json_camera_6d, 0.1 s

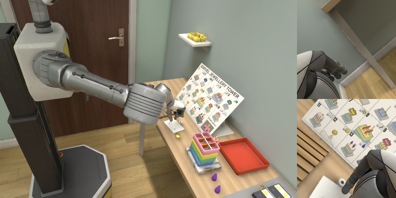R 136 105 1056, -5 81 59, 88 -25 41, 4, tips 16 36 135, 17 64 135, 7 47 80, -11 43 71. L -403 -3 1480, 4 76 65, -96 22 -18, 104, tips 9 10 133, 25 -112 135, 7 -113 135, -11 -113 131. Base. Camera 1550, 6 -81 -58
{"right": {"position": [0.136, 0.105, 1.056], "rotation": [-0.476, -0.534, 0.699, 0.878, -0.246, 0.410], "gripper": 0.004, "thumb": [0.016, 0.036, 0.135], "index": [0.017, 0.064, 0.135], "middle": [0.007, 0.047, 0.080], "ring": [-0.011, 0.043, 0.071]}, "left": {"position": [-0.403, -0.003, 1.480], "rotation": [0.281, 0.617, -0.736, -0.959, 0.216, -0.185], "gripper": 0.104, "thumb": [0.009, 0.010, 0.133], "index": [0.025, -0.112, 0.135], "middle": [0.007, -0.113, 0.135], "ring": [-0.011, -0.113, 0.131]}, "base": [0.000, 0.000, 0.000]}

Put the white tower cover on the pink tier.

{"right": {"position": [0.137, 0.105, 1.055], "rotation": [-0.475, -0.535, 0.699, 0.879, -0.247, 0.408], "gripper": 0.004, "thumb": [0.017, 0.036, 0.134], "index": [0.017, 0.066, 0.135], "middle": [0.007, 0.047, 0.081], "ring": [-0.011, 0.043, 0.071]}, "left": {"position": [-0.403, -0.003, 1.479], "rotation": [0.281, 0.616, -0.736, -0.959, 0.216, -0.185], "gripper": 0.104, "thumb": [0.009, 0.010, 0.133], "index": [0.025, -0.112, 0.135], "middle": [0.007, -0.113, 0.135], "ring": [-0.011, -0.113, 0.131]}, "base": [0.000, 0.000, 0.000]}
